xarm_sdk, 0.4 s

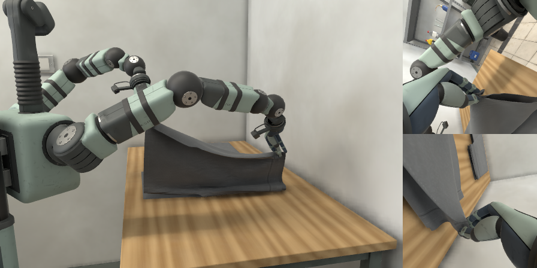R 633 -474 133, 27 -31 -91, 65 76 -6, 0, tips 15 31 105, 17 46 106, 5 42 107, -10 38 102. L 312 -197 261, 15 -24 -96, 63 77 -9, 0, tips 10 -31 105, 20 -41 105, 6 -44 108, -10 -38 103. Base. Camera -338 -957 419, 75 63 -20, 64 -77 -1
right.set_servo_cartesian([633.3, -474.3, 133.0, -176.0, 24.3, 141.0])
right.set_gripper_position(0)
right.move_thumb(15.0, 31.5, 105.5)
right.move_index(17.4, 46.4, 105.6)
right.move_middle(5.1, 41.8, 107.0)
right.move_ring(-10.5, 38.4, 101.7)
left.set_servo_cartesian([311.8, -196.6, 260.9, -174.4, 15.1, 142.4])
left.set_gripper_position(0)
left.move_thumb(10.1, -30.8, 105.5)
left.move_index(19.6, -41.2, 105.2)
left.move_middle(5.6, -43.7, 107.9)
left.move_ring(-10.4, -38.3, 102.5)
base.move(0.0, 0.0, 0.0)

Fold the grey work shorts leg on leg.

right.set_servo_cartesian([632.1, -476.1, 135.2, -176.2, 24.2, 141.0])
right.move_thumb(14.5, 51.3, 97.5)
right.move_index(16.8, 37.1, 102.1)
right.move_middle(4.4, 33.1, 102.4)
right.move_ring(-10.4, 38.5, 102.1)
left.set_servo_cartesian([308.4, -199.4, 264.3, -174.6, 15.1, 142.4])
left.move_thumb(13.8, -51.2, 98.1)
left.move_index(16.6, -31.9, 101.5)
left.move_middle(3.8, -32.7, 102.7)
left.move_ring(-10.4, -39.0, 102.5)
base.move(0.0, -0.1, 0.0)
